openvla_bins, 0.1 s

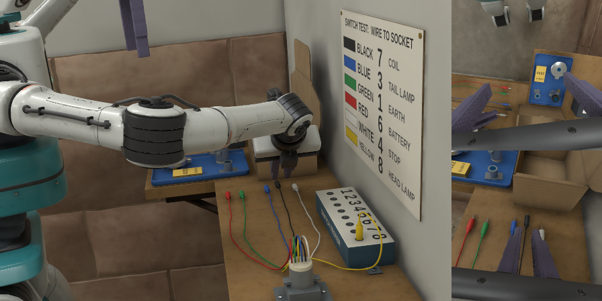R 122 49 1193, 2 44 90, 99 -12 4, 18. L -198 -228 1199, 10 94 32, -34 -28 90, 128. Camera 507, -10 -94 -33

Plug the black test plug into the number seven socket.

128 128 131 128 128 128 35 128 128 128 128 128 128 255
